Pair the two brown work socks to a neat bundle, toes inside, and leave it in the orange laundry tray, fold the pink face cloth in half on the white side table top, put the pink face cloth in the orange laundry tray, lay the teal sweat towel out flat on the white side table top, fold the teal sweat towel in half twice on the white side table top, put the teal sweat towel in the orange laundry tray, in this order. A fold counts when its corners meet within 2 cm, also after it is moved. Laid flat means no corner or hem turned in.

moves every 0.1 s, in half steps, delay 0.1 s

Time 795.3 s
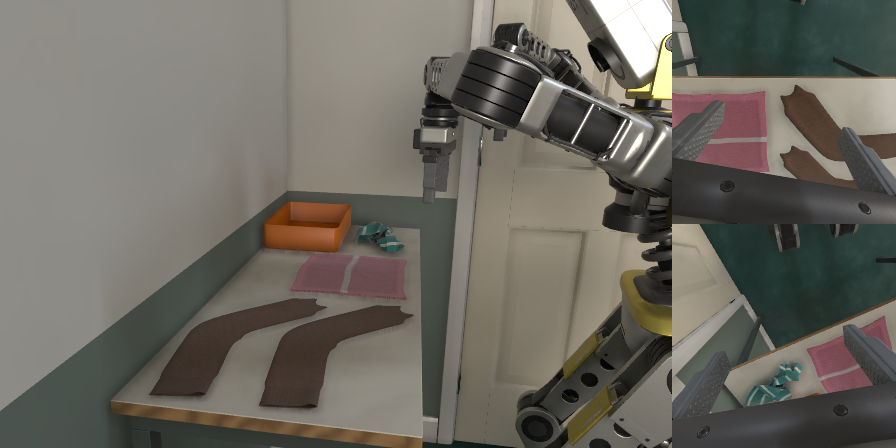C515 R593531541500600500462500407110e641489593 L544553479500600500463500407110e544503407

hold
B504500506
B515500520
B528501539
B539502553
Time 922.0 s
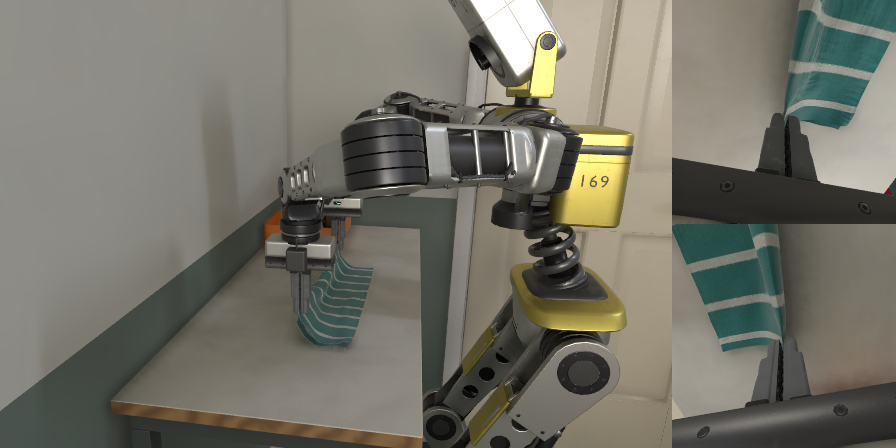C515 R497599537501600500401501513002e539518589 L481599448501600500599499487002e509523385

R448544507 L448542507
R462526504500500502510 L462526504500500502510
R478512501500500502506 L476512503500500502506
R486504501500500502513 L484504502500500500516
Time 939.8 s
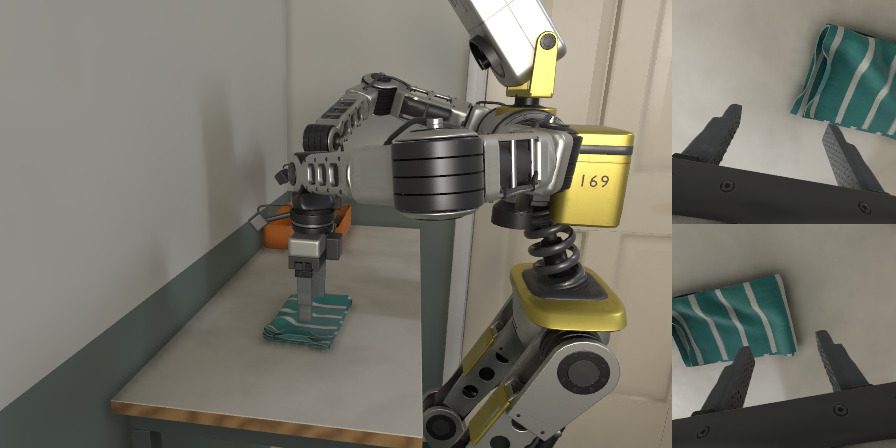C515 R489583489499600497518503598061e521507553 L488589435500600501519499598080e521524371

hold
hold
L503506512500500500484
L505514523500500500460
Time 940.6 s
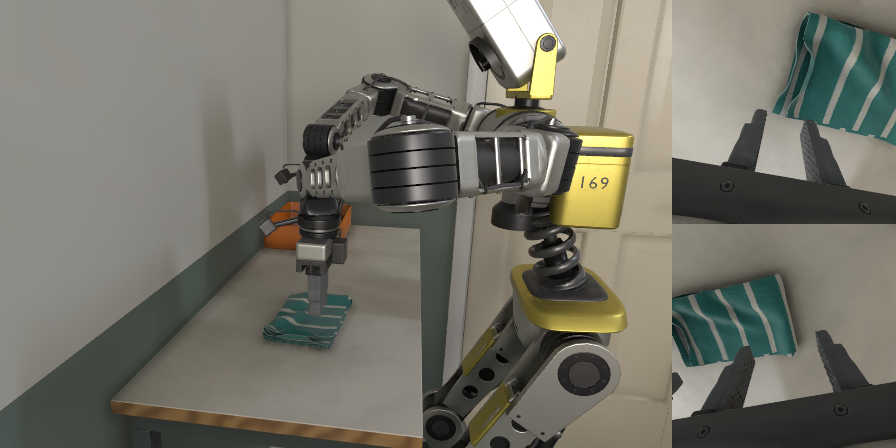C515 R489583489499600497518503598061e521507553 L491595443500600500519500598019e516523376

L509540533
L507544521
L503540505
L501532494
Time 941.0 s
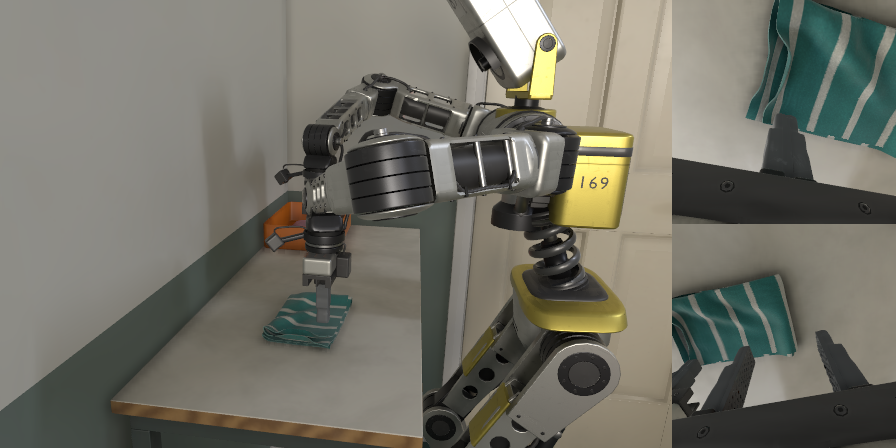C515 R489583489499600497518503598061e521507553 L493603449500600499519501598000e511527382

L498526484
L498520480
L497516484
L497512486
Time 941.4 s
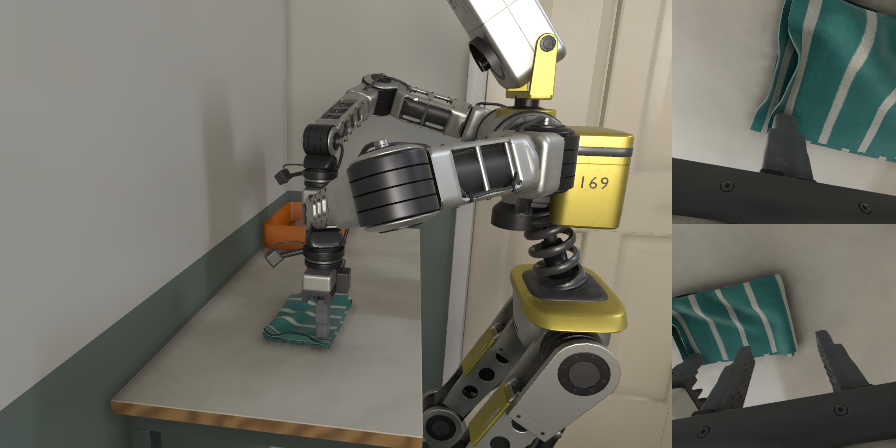C515 R489583489499600497518503598061e521507553 L492608445500600500519500598000e512530381

L499506486
L498498484500500500510
L497480486
L495460489500500500531
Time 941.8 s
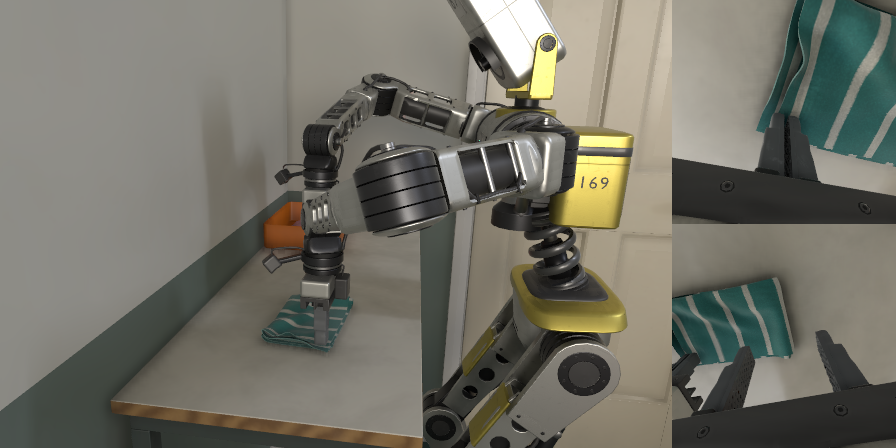C515 R489583489499600497518503598061e521507553 L492609442500600500519500598010e514530379

L493446487
L492442481500500500529
L491444477
L490450475500500498517e520476479
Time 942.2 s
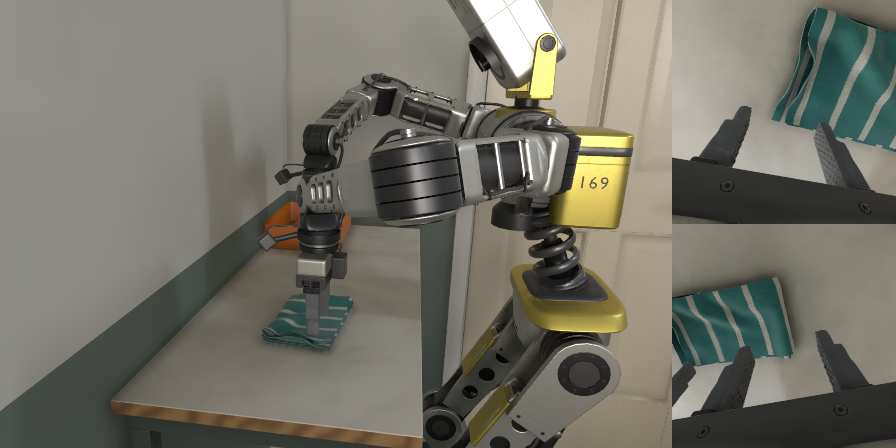C515 R489583489499600497518503598061e521507553 L490598439500600500519500598063e517526375

L491458479
L493468485500500500500
L498484490
hold
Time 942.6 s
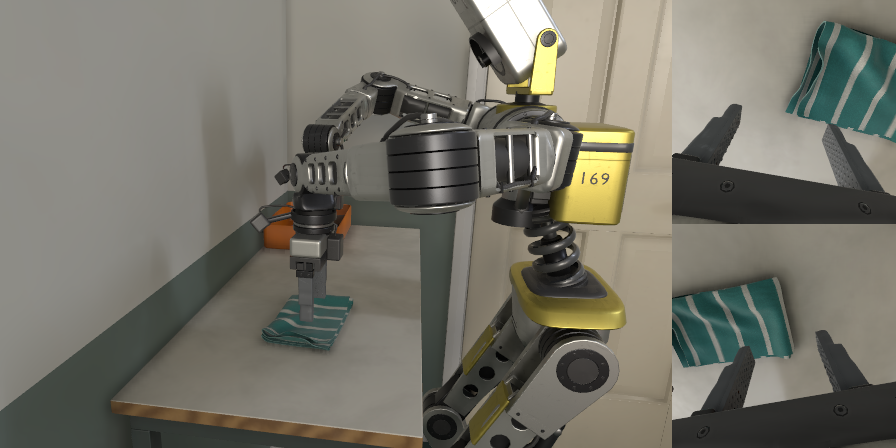C515 R489583489499600497518503598061e521506553 L489590435500600500519500598080e520523372

L500500500
hold
hold
hold
L492510512500504500482
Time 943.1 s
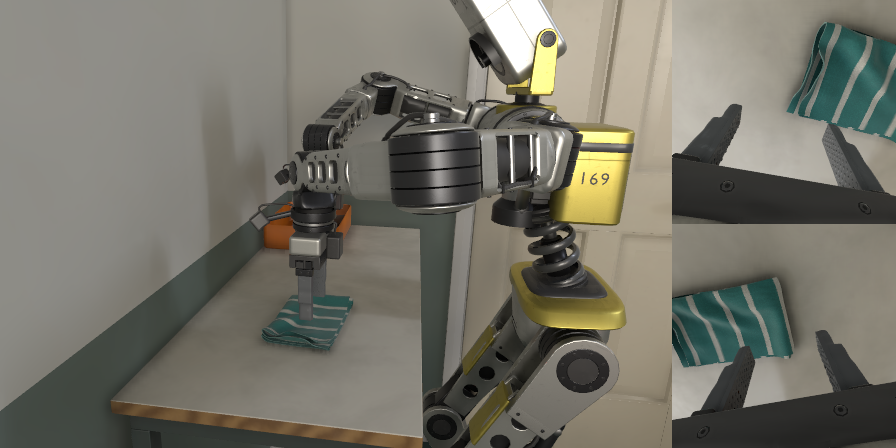C515 R489583489499600497518503598061e521506553 L489589435500600500519500598080e521523371

L485520526500510500460
L480530537500514500471
L477536542500514500479
L479544535500512500500
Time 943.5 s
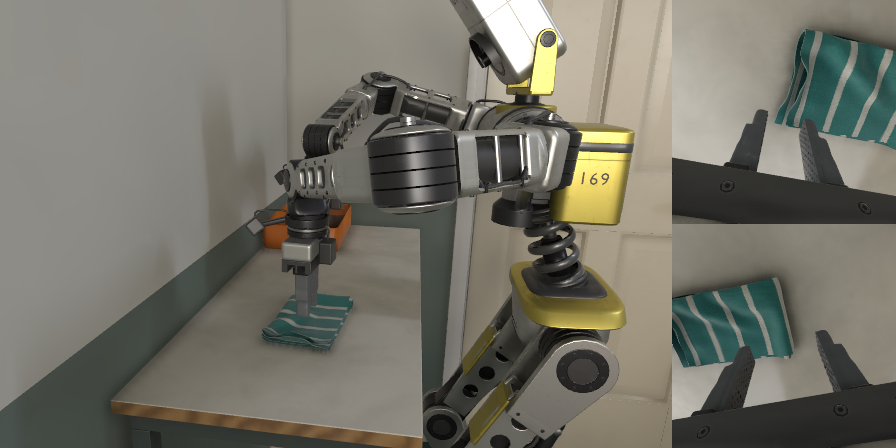C515 R489583489499600497518503598061e521506553 L486593440500600500525500597032e516524376

L483550526500510500500
L491548514
L497540507
L500528500
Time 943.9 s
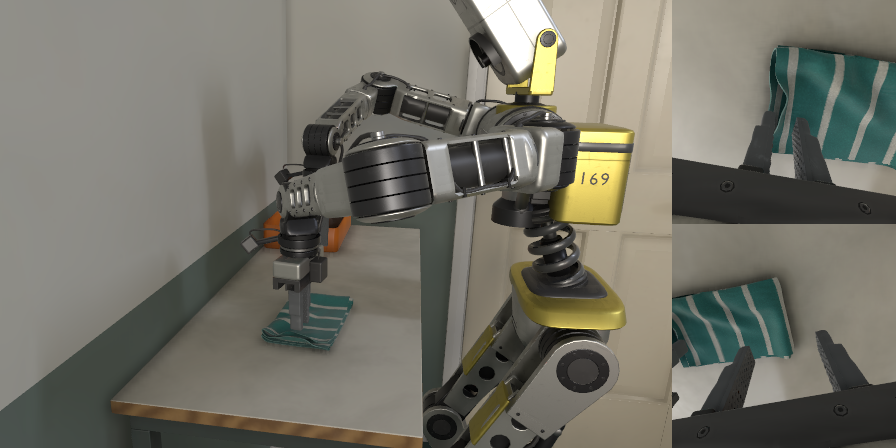C515 R489583489499600497518503598061e521506553 L483604446501600500532500595019e510528382

L500518500
L498508500
L500504500
hold
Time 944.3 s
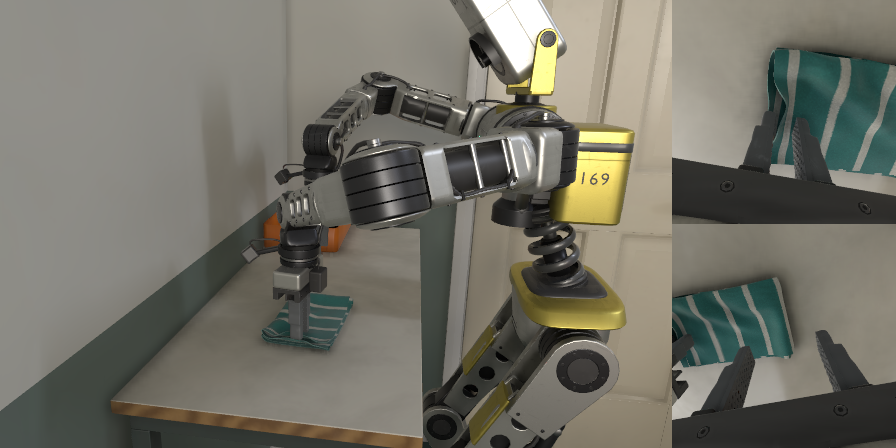C515 R489583489499600497518503598061e521506553 L483607446500600500532500595019e510530383

L502500500500502500493
hold
hold
hold
L498500500500500500496
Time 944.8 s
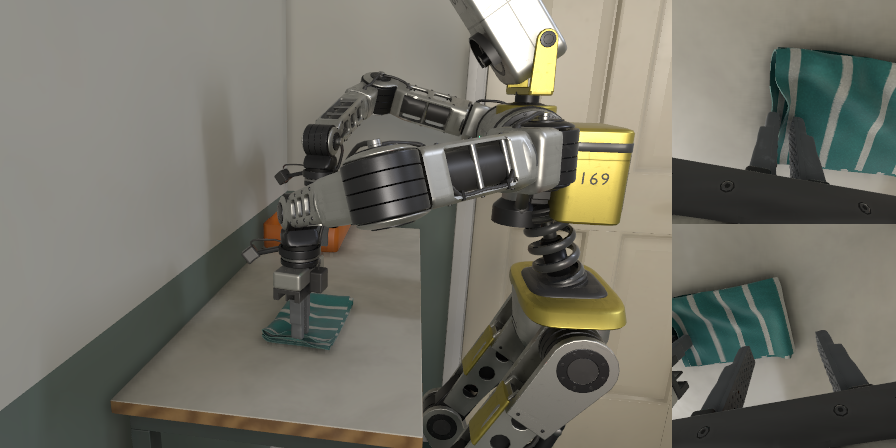C515 R489583489499600497518503598061e521506553 L483608446500600500532500595012e510530383

hold
L500500500
L500500500500500500495
hold
